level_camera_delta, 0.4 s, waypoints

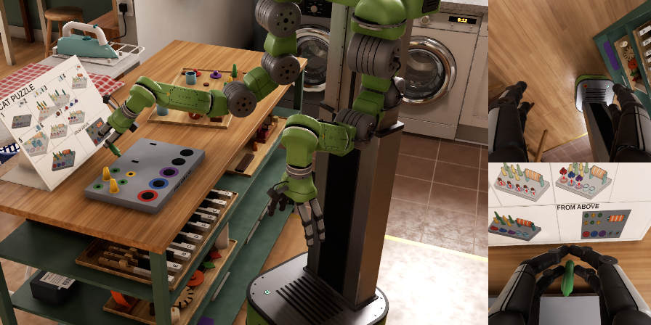R -442 940 1659, -60 76 23, 36 0 93, 0, tips 18 -7 146, 18 6 146, -18 14 146, -18 -16 146. L 132 889 1148, 0 100 0, -59 0 81, 126, tips 18 74 147, 18 -74 147, -18 -74 147, -18 74 147. Base. Camera 1016, 0 53 85, 100 -1 0

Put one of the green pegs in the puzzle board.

R517487493500500500500t500503499i500497498m500496499r500505498 L500500500 B500500500
